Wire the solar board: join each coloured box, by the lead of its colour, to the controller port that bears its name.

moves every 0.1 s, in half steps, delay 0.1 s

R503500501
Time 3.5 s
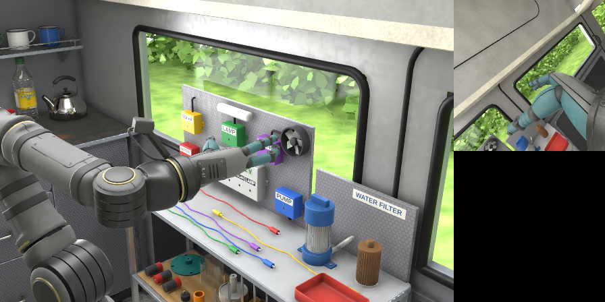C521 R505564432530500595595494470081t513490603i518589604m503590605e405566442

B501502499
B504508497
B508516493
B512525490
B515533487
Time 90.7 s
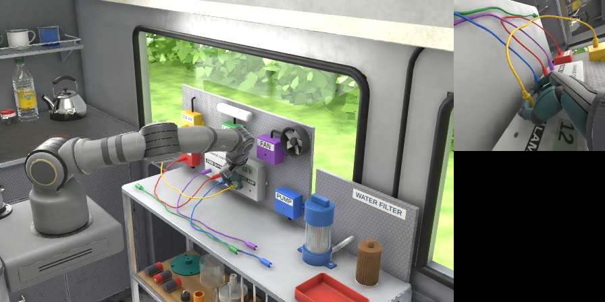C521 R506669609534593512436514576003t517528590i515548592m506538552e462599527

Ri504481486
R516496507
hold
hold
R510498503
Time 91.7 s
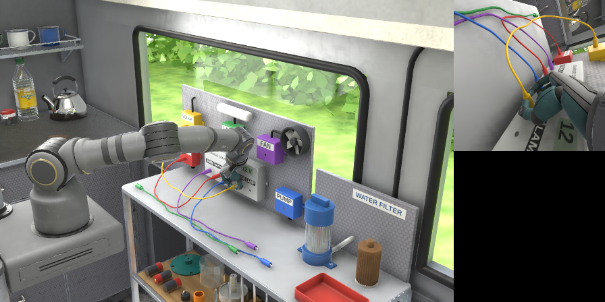C521 R506669609535593512437514576002t516528590i516548592m506538552e462599526

hold
hold
Rt502510495i502489494
Rt501500500i500499500
Rt500499500i500501500
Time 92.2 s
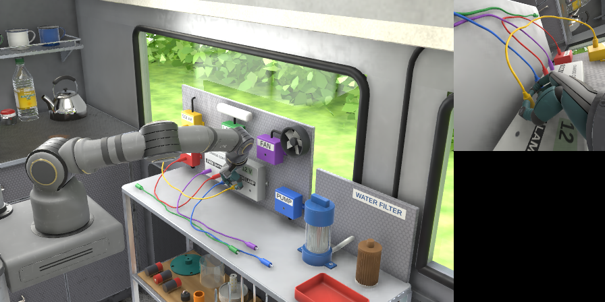C521 R506669608535593512437514576003t515528590i515549593m506538552e461599526

Rt500498500i500501500
Rt500498500i500501499
Rt500497500i500502499
Rt500493501i500508498m500499504
Rt499496500i499509498m500498506
Ri499505500m500499507
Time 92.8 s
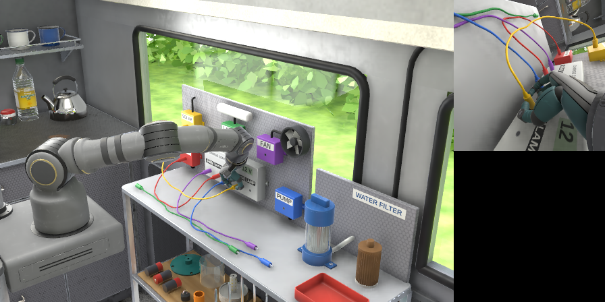C521 R506669608535593512437514576010t515523591i515554592m506538553e461598526

Ri499501501m499500505
Ri500499500m499500504
Ri500499500
R497492499m500500502
R496480495
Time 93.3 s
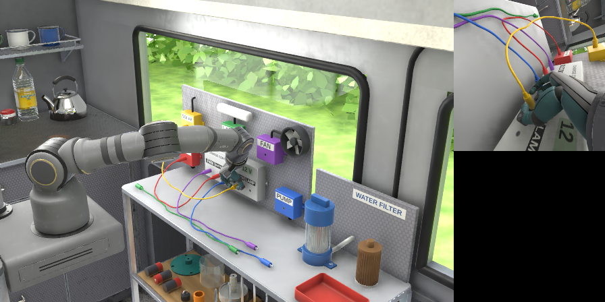C521 R506669608535593512437514576014t514521590i514558592m505536562e461598526

R494462483502508499500
R491448465504522499500
R494446440505540496500
R500456416504556494500e453418422
R508476394506568493500
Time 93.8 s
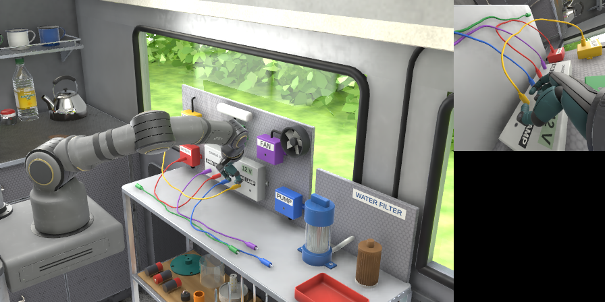C521 R504660601538592508449514585014t514521590i514558592m505536562e458590519

R516494376508576493500
R524508362508578493500
R529518354508578493500
R532524350506578493500
R534530350506578493500
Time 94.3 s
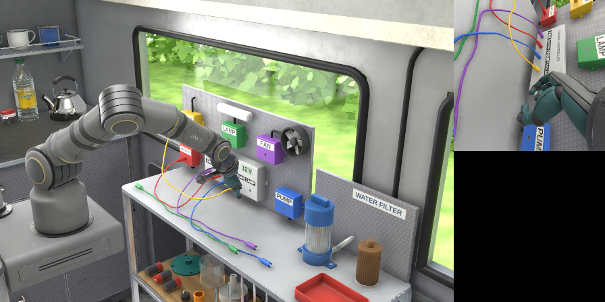C521 R509660574543590490502510600014t514521590i514558592m505536562e445573507

R537534351505576492500
R539536350507576491500
R538536359505572492500
R535534373505566492500
R531530396504556494500
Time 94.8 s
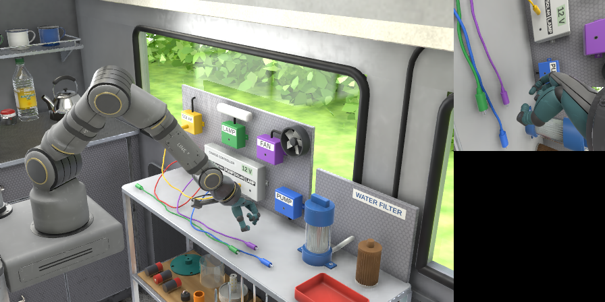C521 R516668542537589473554503584014t514521590i514558592m505536562e439565512

R525524420502544495500
R516518447501528497500
R509510473499514498500
hold
R502500499
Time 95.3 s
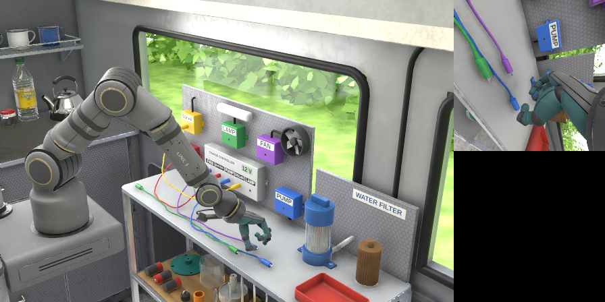C521 R520672528531589466574500568014t514521590i514558592m505536562e442566516

hold
hold
R505514496500502500500
R510530492
R513544491498502501500
R513548491
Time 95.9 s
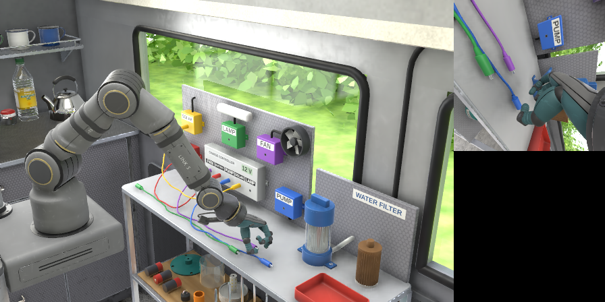C521 R521675527531589465574500567014t514521590i514558592m505536562e444567517

R510542494
R506534493500502500500
R503520497
hold
hold
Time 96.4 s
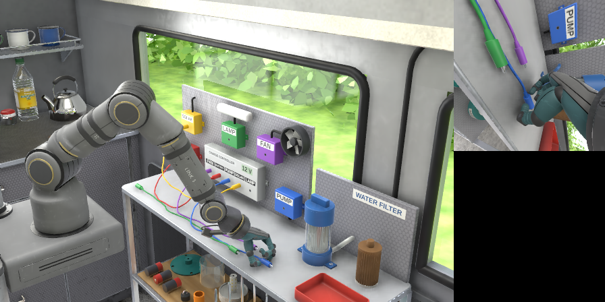C521 R523682526531588465575500566014t514521590i514558592m505536562e449573516

hold
Rt500502500i500497500
Rt501505500i501495500
R501500502i501495500
Ri501495500
Ri500495500
Rt500501500i500495500
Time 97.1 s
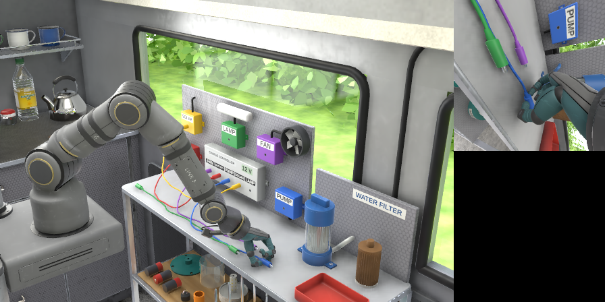C521 R523682526531588465575500566007t515526590i515553592m505536562e449574517

Rt500502500i500495500
Rt500501499i501497498
Rt501507496i502493495m500500498
Rt502513493i503488492m500500497
Rt501509495i501491495
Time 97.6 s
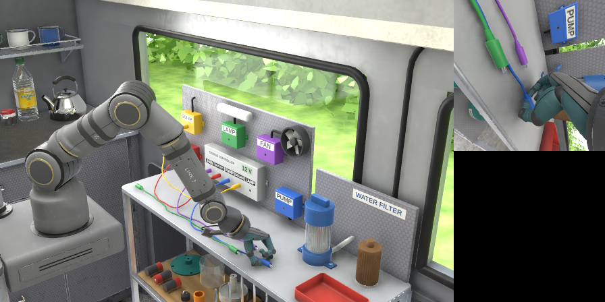C521 R523683526531588465575500566004t515526590i516549591m505536562e449574517

Rt500504498i501495497m500500497
Ri501495498
Rm500500497
R500498500t500506498i501493497
R496484501
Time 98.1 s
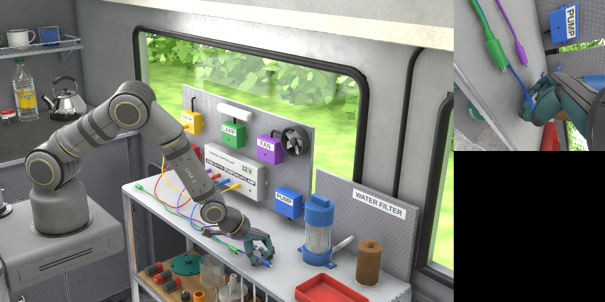C521 R523683526531588465575500566003t515527589i515549591m505536557e449574517

R493470503500496500500m500500498
R484460513497482503500
R477458524494466507500
R472464539490448513500t501507498m500501498
R469472548486436514500i502492496
